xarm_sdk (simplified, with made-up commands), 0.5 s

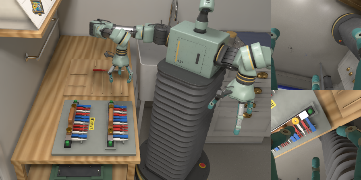R 340 -274 1012, 0 -1 -100, -94 35 0, 90, tips 0 -53 147, 46 27 146, -46 26 147. L 511 367 1207, 0 0 -100, 0 -100 0, 142, tips 0 82 147, 71 -41 147, -71 -41 147. Base. Camera 1352 494 1818, -69 -45 -57, -59 81 7
right.set_servo_cartesian([339.7, -274.5, 1011.6, -179.8, -0.7, -110.5])
right.set_gripper_position(537)
right.move_thumb(0.0, -53.1, 146.8)
right.move_index(45.8, 26.5, 146.3)
right.move_middle(-45.5, 26.4, 146.5)
left.set_servo_cartesian([511.2, 366.8, 1206.6, 179.9, 0.1, 0.0])
left.set_gripper_position(850)
left.move_thumb(0.0, 82.0, 146.6)
left.move_index(71.1, -41.1, 146.5)
left.move_middle(-71.1, -41.1, 146.5)
base.move(0.0, 0.0, 0.0)

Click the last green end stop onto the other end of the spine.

right.set_servo_cartesian([339.2, -273.8, 1013.6, -180.0, -0.7, -110.5])
right.set_gripper_position(541)
right.move_thumb(0.0, -53.3, 146.4)
right.move_index(46.1, 26.8, 146.3)
right.move_middle(-46.0, 26.8, 146.4)
left.set_servo_cartesian([511.2, 366.6, 1206.6, 179.9, 0.1, 0.0])
base.move(0.1, 0.0, 0.0)
